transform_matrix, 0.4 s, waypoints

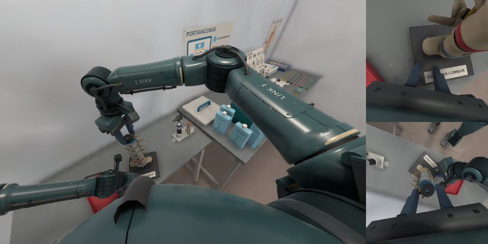R 426 94 286, -2 1 -100, -83 56 2, 40. L 395 145 33, 45 -17 -88, -36 -93 0, 30. Base. Camera 105 -23 643, 67 -20 -72, -29 -96 0
right matrix: -0.563 -0.826 -0.021 0.426 -0.826 0.563 0.011 0.094 0.003 0.023 -1.000 0.286; gripper: 0.040
left matrix: 0.816 -0.364 0.449 0.395 -0.320 -0.931 -0.173 0.145 0.482 -0.003 -0.876 0.033; gripper: 0.030
base: 0.000 0.000 0.000

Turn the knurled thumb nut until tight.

right matrix: -0.549 -0.835 -0.021 0.427 -0.836 0.549 0.007 0.095 0.005 0.021 -1.000 0.285; gripper: 0.022
left matrix: 0.816 -0.361 0.451 0.397 -0.321 -0.933 -0.165 0.145 0.480 -0.010 -0.877 0.027
